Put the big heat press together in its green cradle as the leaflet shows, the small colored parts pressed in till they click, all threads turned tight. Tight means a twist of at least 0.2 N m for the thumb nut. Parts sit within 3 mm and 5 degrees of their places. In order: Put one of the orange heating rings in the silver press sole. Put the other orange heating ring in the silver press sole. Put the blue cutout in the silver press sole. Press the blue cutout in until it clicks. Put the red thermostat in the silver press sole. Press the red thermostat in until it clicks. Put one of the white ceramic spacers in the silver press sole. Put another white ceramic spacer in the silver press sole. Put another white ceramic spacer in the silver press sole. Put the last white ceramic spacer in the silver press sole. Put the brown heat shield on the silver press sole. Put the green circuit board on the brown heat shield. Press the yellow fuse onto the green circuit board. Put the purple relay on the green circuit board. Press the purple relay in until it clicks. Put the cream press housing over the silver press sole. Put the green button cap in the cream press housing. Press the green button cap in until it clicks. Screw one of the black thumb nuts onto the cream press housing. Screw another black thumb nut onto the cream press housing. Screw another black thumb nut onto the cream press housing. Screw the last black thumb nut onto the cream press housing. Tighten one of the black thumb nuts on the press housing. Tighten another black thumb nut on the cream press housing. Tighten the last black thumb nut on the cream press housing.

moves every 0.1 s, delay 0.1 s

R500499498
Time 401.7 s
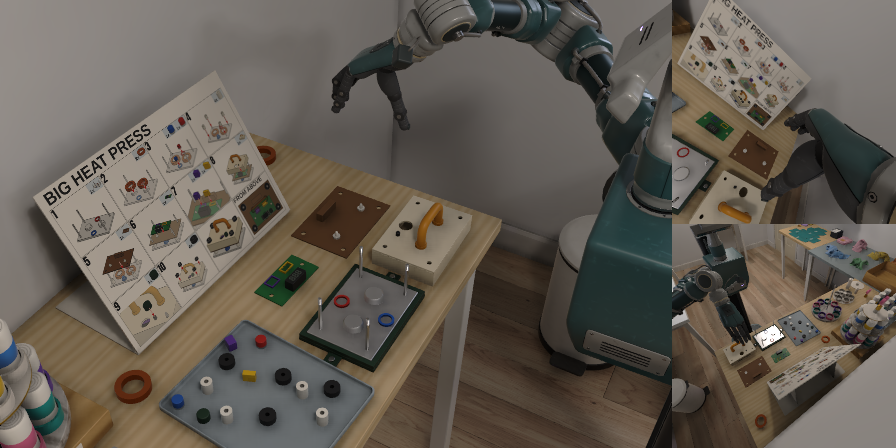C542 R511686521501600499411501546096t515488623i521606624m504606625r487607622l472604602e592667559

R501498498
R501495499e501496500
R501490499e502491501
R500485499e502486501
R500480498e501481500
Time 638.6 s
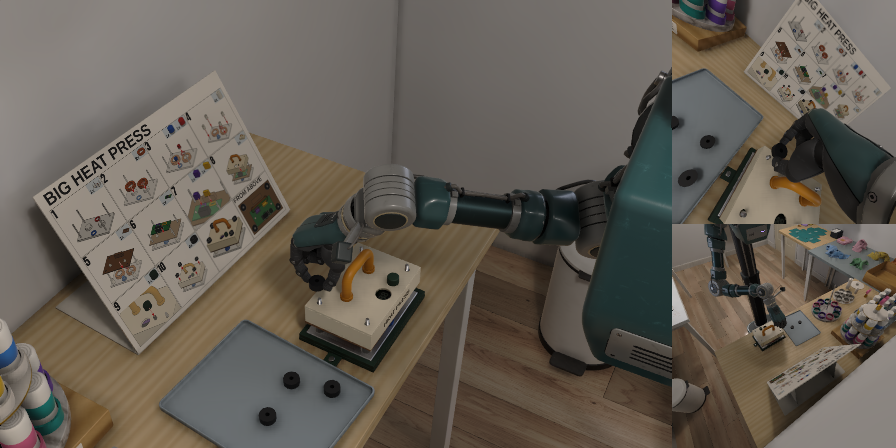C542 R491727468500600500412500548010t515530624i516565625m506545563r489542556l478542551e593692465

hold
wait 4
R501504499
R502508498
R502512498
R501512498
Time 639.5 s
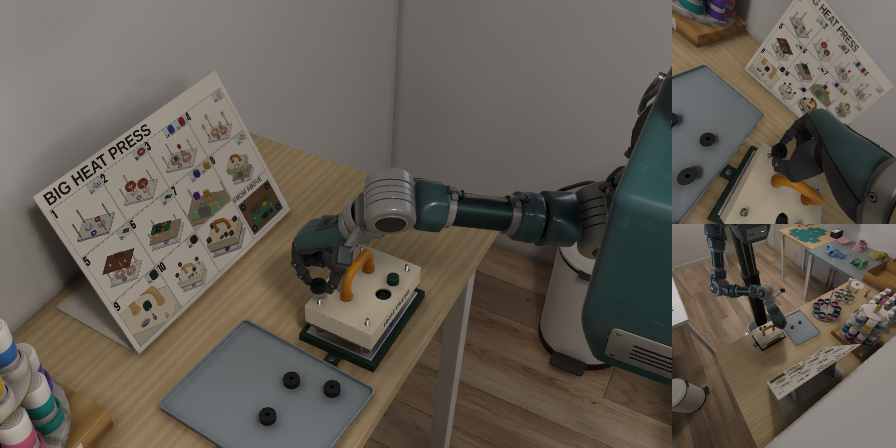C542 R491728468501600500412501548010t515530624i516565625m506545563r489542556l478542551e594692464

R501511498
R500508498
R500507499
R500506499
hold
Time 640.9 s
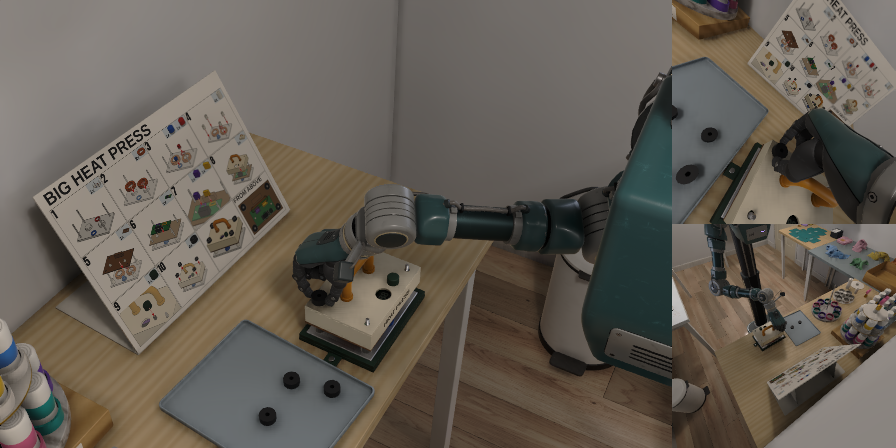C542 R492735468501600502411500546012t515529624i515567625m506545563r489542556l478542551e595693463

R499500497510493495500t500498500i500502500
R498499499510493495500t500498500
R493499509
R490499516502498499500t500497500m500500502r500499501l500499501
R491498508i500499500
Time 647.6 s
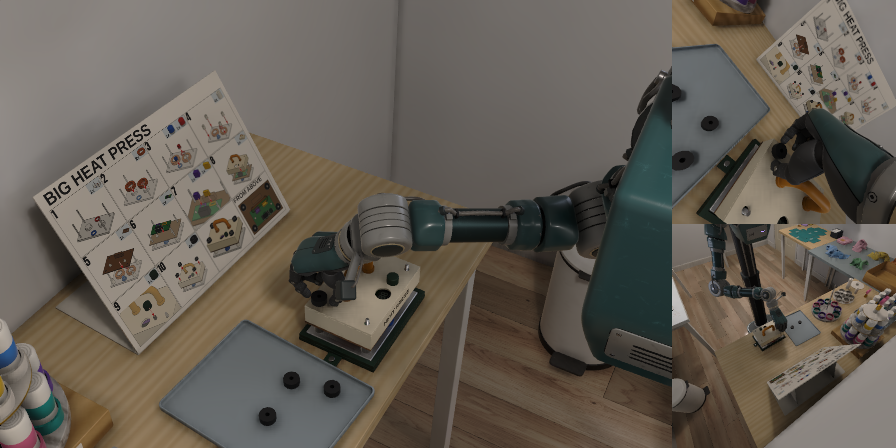C542 R491735468506599514407500538018t515524625i515570625m506544574r490540566l478539559e593692465

R489499518
R490499508
R494499489
R491499478t501505499
R489499475t505505499
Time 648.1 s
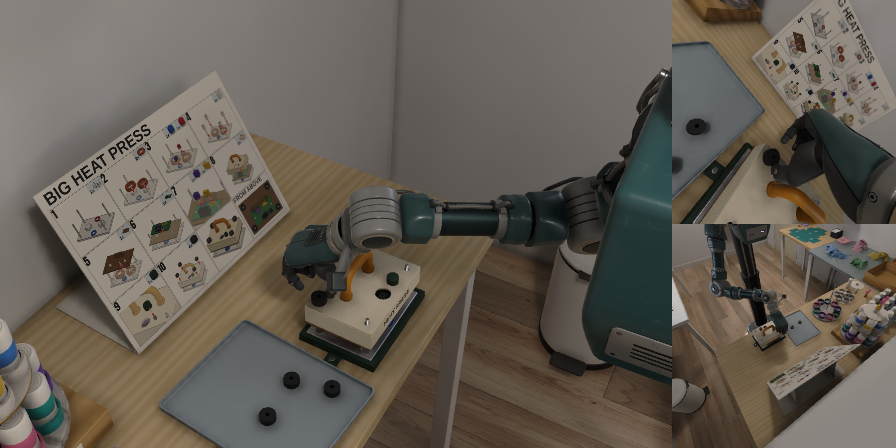C542 R488735471506599514407501538022t511520625i515570625m506544574r490540566l478539559e590691466

R506499474t508509499
R527499479t507511499
R529500496t502504500
R514499513t499499500
R505500518
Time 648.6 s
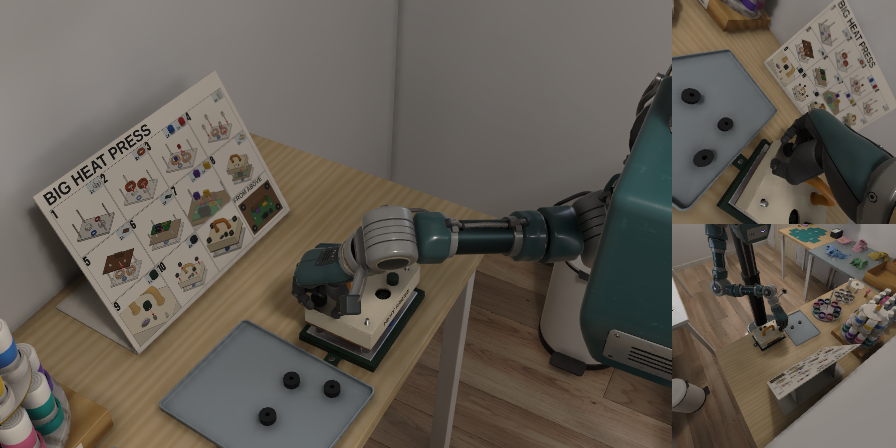C542 R494734463505599514407500537015t517526624i516570625m506544574r490540566l478539559e595693463

R504500520
R493501523i498497500e493494511
R480500522i499492499e478495509
R480499506t500499501
R488499486i500499500
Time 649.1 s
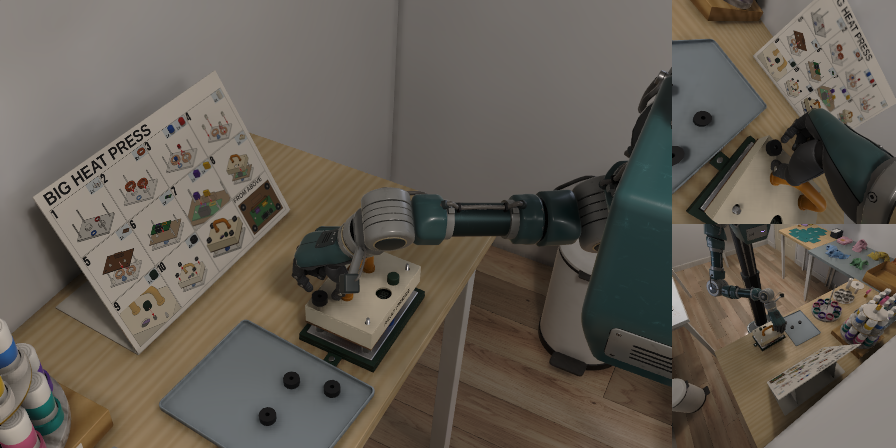C542 R491735473506599514407500538017t515525624i515570625m506543574r490540566l478539559e593691467

R490499476t501501500
R489499475
R506499475t508507500
R527499480t506510499
R529500496t502503500
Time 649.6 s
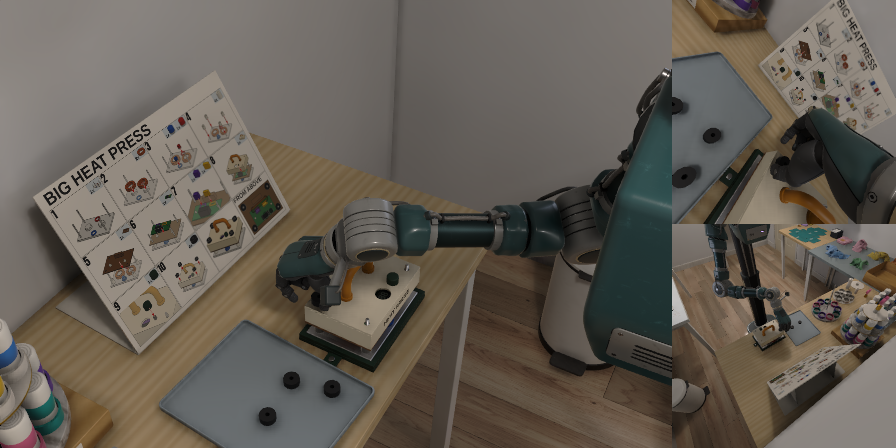C542 R489735463506599514407500538019t516523625i515570626m506543574r490540566l478539559e592693462

R514499513t499500500
R504500518
R504500521
R493501524t499499500
R481500523i498493499
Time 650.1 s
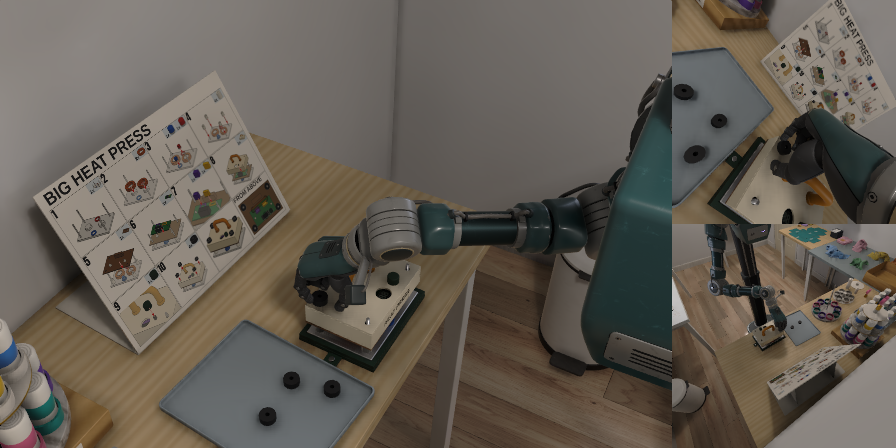C542 R494734466505599514407500537020t516525625i516576626m506544574r490540566l478539559e596692465

R480499506
R488499486i500499500
R489499476e488504492
R489498475t505502500
R506499476t508507500
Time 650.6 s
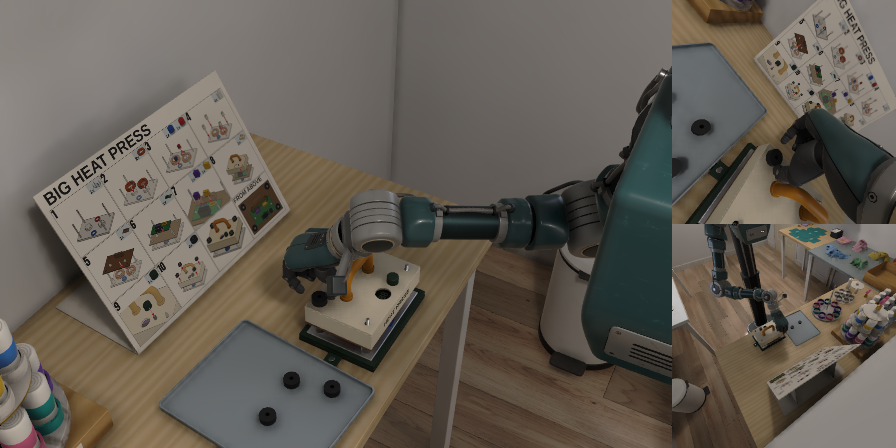C542 R487735468506599514407501538025t509517625i515570626m506543574r490540566l478539559e588692464

R527500481t507509499
R529501496t501503500
R514499513t499500500
R504499518
R504500521t499499500
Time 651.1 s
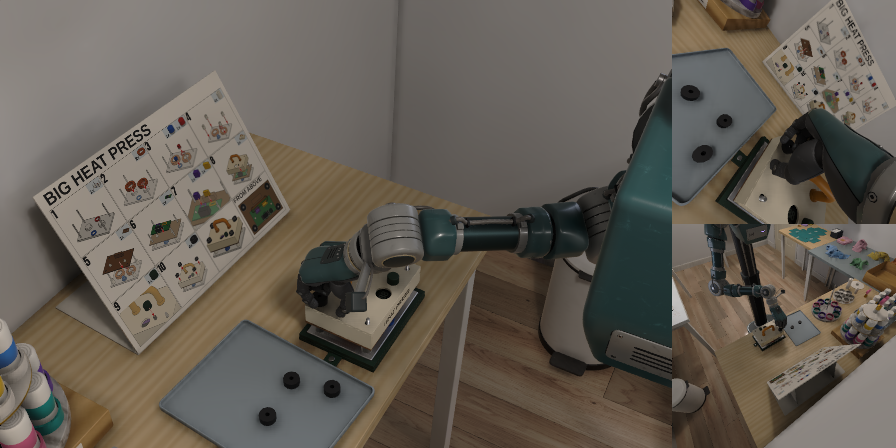C542 R494734463505599514407500537017t516525625i516570626m506543574r490540566l478539559e595693464

R493500524
R481500522i498493499
R479499506
R488499486i500499500
R490499477
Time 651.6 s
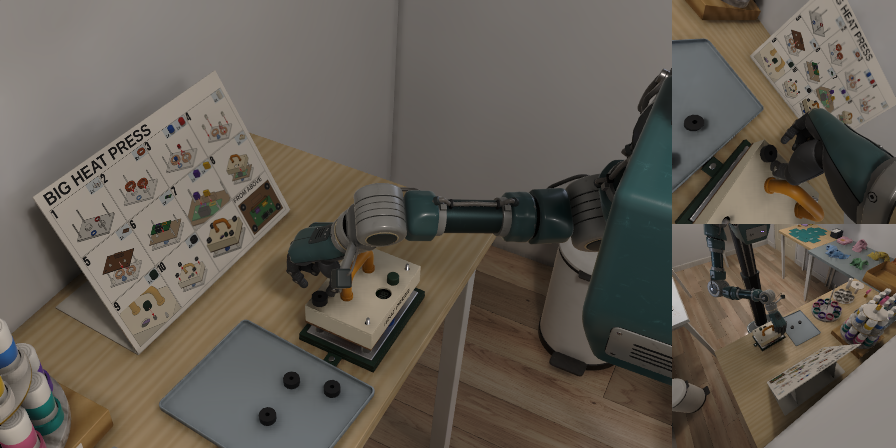C542 R489735472506599514407501538020t512522625i514570626m506543574r490540566l478539559e590691466

R489499475t505503500
R506499476t507507500
R527499481t506510499e526502499
R529500497t501503500e527497507
R514499512t499500500
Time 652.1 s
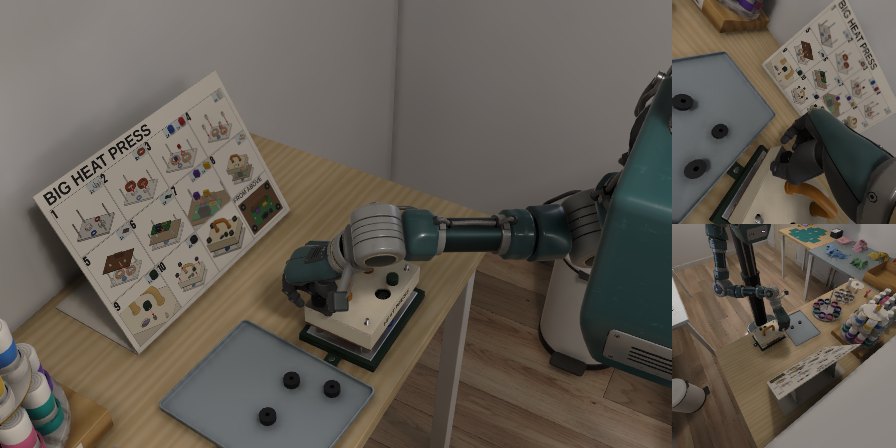C542 R493735462506599514407500538016t516525624i515570626m506543574r490540566l478539559e595693463

R505500518
R504500520t499499500
R493501524i498497499
R480500522i499492498
R480499506
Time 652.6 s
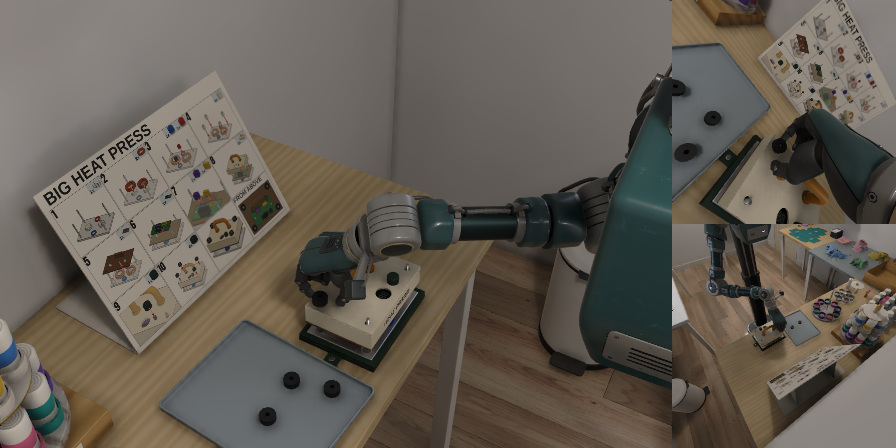C542 R493735471506599514407500538018t515524625i515571626m506543574r490540566l478539559e593691467

R488499487i500499500
R490499477
R488499477t505502500
R500498487t510504500
R515499499500499501500t514510500
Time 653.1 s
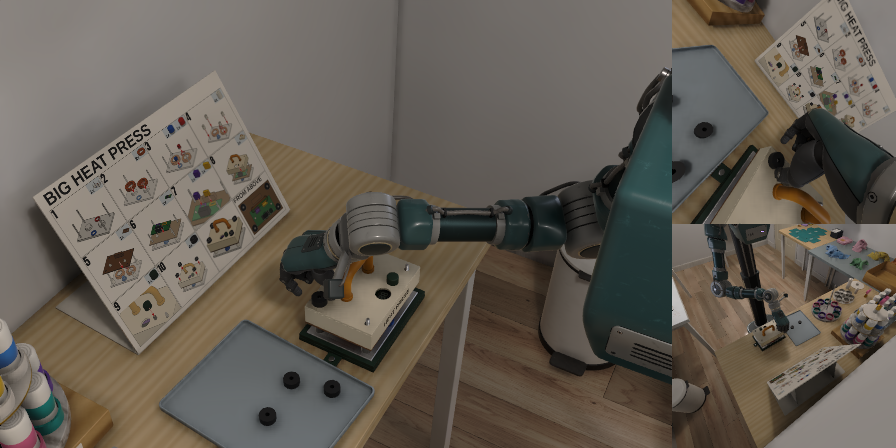C542 R487735467507599514407501538027t506515624i515570625m506543574r490540566l478539559e588692464

R518500506501495500500t510510499
R511501504500489500500t502503499
R503501500500486500500t497499500
R501501499500486500500
R500500498500491500500
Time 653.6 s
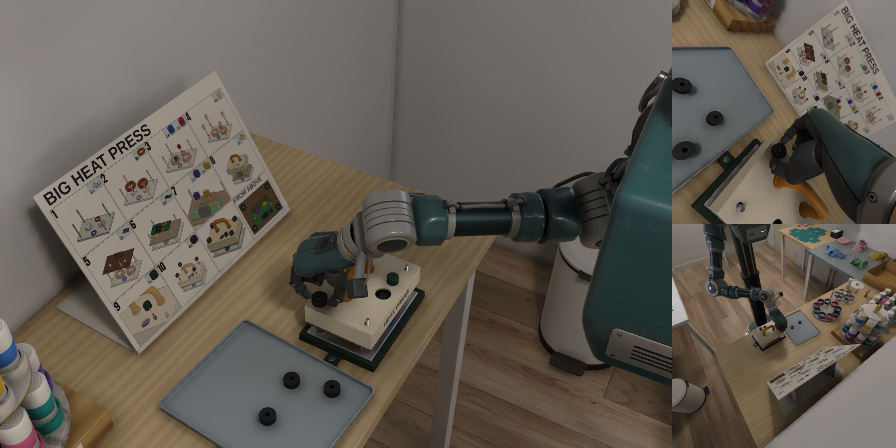C542 R491735468504599515403500523017t517525624i515570625m506543574r490540566l478539559e595689470

hold
hold
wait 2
Rt500505500i500495500
R501500498t500511500i501489500
Rt500504499i501496499
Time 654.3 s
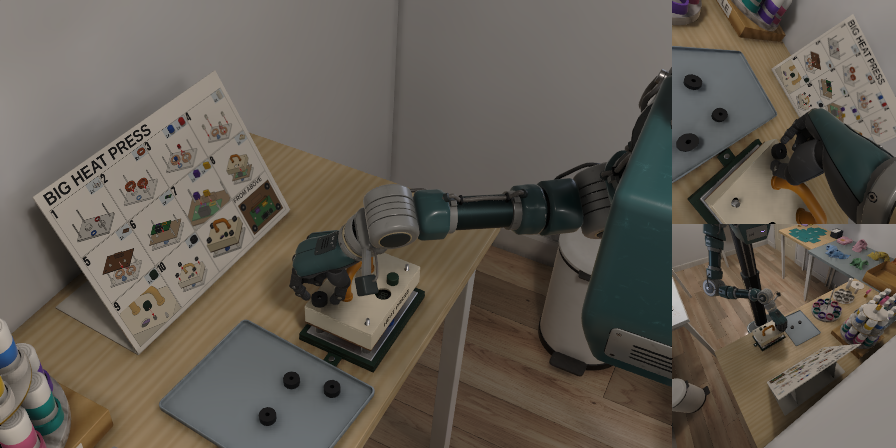C542 R491735468503599515402500518014t515526624i515567625m506543574r490540566l478539559e595688471

R501500497500502500500t501511496i502488496m500500498r500500498l501501498
R500500498500511500500t502520493i503479492m500500497r500500497
R500499498500521500500t503525490i504473489m500500497l501501497e491511481
R500499498500526500500t503524491m500500497r500500497
R500498499500527500500t505525491m500500497r500500497l500500498
